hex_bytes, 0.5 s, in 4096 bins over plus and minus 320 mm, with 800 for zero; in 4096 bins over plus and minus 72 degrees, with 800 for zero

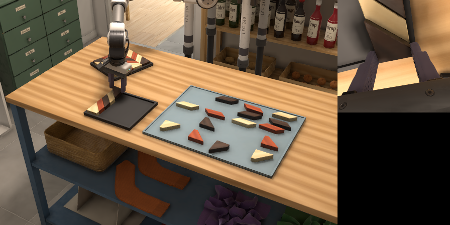R -232 964 1599, -8 100 5, -86 -9 50, 48. Base. Camera 1009, -1 56 83, 100 2 0

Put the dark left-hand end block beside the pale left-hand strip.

80180283F800800800A7B800800800
